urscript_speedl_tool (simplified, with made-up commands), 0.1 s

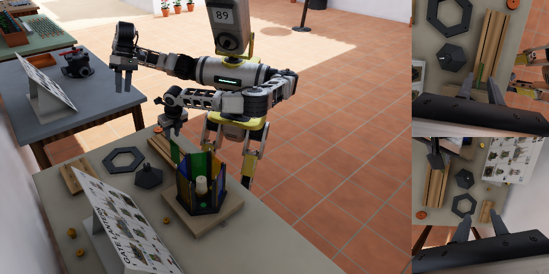R -322 485 922, -14 92 -36, -34 -39 -85, 42. L -149 681 885, -13 98 17, 79 0 61, 30. Base. Camera 873, -1 62 79, 100 1 0

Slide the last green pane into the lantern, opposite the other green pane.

right: speedl(in_tool([0.000, 0.000, 0.000, 0.00, 0.00, 0.00]), a=5)
right: rq_move(157)
left: speedl(in_tool([-0.026, -0.001, 0.106, 0.00, 0.00, 0.00]), a=5)
left: rq_move(184)
set_base([0.000, 0.000, 0.00])
